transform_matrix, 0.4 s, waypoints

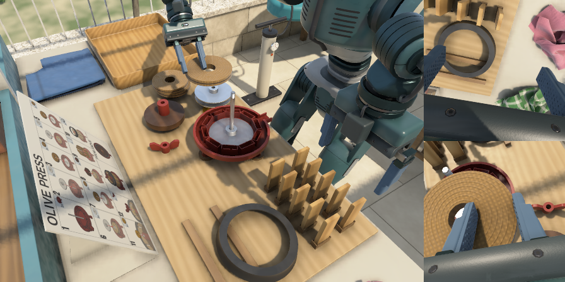R 451 -119 249, 14 73 -67, 98 -17 1, 43. L 403 356 304, 0 0 -100, 0 100 0, 110. Base. Camera 768 524 694, -35 -61 -71, -86 51 -1
right matrix: 0.110 0.985 0.136 0.451 0.658 -0.175 0.732 -0.119 0.745 0.009 -0.667 0.249; gripper: 0.043
left matrix: -1.000 0.000 0.000 0.403 0.000 1.000 0.000 0.356 0.000 0.000 -1.000 0.304; gripper: 0.110
base: 0.000 0.000 0.000

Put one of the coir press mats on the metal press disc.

right matrix: 0.112 0.984 0.135 0.442 0.656 -0.176 0.734 -0.033 0.747 0.006 -0.665 0.253; gripper: 0.033
left matrix: -1.000 0.000 0.000 0.403 0.000 1.000 0.000 0.356 0.000 0.000 -1.000 0.305
